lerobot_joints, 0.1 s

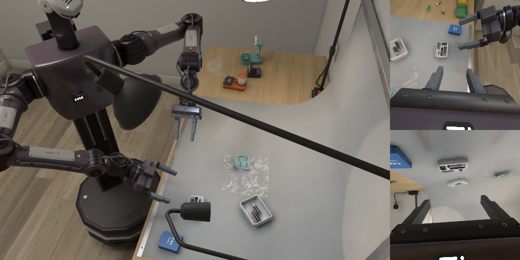R joints 94 25 -121 103 0 -25 -79, 560 102 134, 58 66 -47, -75 66 0, 110. L joints 97 98 -96 135 -47 4 -95, 442 239 205, 52 -48 -71, -68 -73 0, 50. Torso joints 687. Camera 1202 -149 1131, -60 34 -72, 53 84 -4
{"right_j1.pos": 93.9, "right_j2.pos": 25.2, "right_j3.pos": -121.3, "right_j4.pos": 102.9, "right_j5.pos": -0.2, "right_j6.pos": -25.4, "right_j7.pos": -79.3, "right_grip.pos": 100, "left_j1.pos": 97.2, "left_j2.pos": 98.0, "left_j3.pos": -96.1, "left_j4.pos": 135.0, "left_j5.pos": -46.5, "left_j6.pos": 4.0, "left_j7.pos": -94.5, "left_grip.pos": 45, "t1.pos": 686.9}

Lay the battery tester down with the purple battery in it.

{"done": true}
